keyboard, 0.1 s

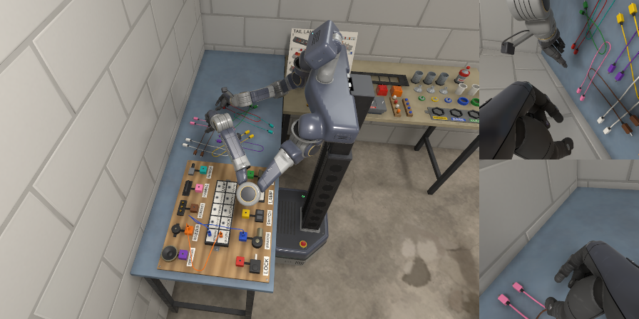R -126 1154 1274, -67 75 -2, -1 1 100, 13, tips 15 27 124, 15 66 126, 7 43 74, -10 40 66, -21 39 59. L -148 1038 997, -60 78 17, -29 -1 -96, 13, tips 15 -27 124, 15 -67 125, 7 -44 74, -10 -40 66, -21 -39 60. Base. Camera 1289, 0 79 61, 100 0 0

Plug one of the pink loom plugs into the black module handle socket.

R> a1 s2 L> a1 s2 B 0 1 0.1
